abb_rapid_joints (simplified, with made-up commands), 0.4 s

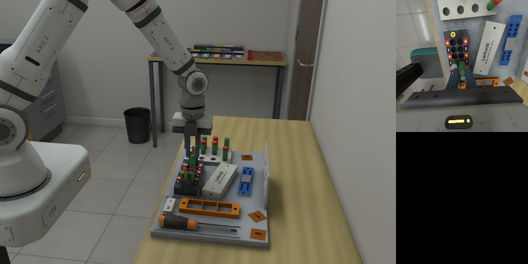R joints -33 31 115 0 35 123, 460 254 935, 0 -1 -100, 100 0 0, 17. Torso joints 548. Base. Camera 613 -664 1440, -13 90 -42, 99 15 0
MoveAbsJ [-32.5,30.6,115.2,-0.3,34.6,122.6], v10, fine, tool0;
g_MoveTo 16.8;
Set_torso [548.2];
Set_base [0.0,0.0,0.0];

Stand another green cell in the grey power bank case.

MoveAbsJ [-32.7,31.0,114.9,-0.3,34.3,122.8], v10, fine, tool0;
g_MoveTo 12.9;
Set_base [0.1,0.0,0.0];
